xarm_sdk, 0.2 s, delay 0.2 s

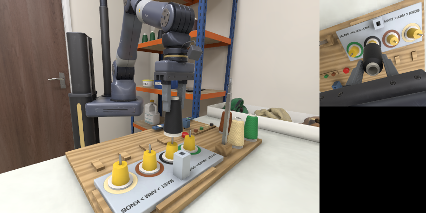R 247 -512 195, -1 0 -100, -84 -55 1, 45. Base. Camera 150 -935 284, 13 97 -21, 99 -13 2
arm.set_servo_cartesian([247.2, -512.0, 195.4, 179.7, 0.3, -56.8])
arm.set_gripper_position(346)
base.move(0.0, 0.0, 0.0)

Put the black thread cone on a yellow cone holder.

arm.set_servo_cartesian([246.6, -511.0, 167.7, 179.5, 0.6, -56.6])
arm.set_gripper_position(313)
base.move(0.0, -0.1, 0.0)
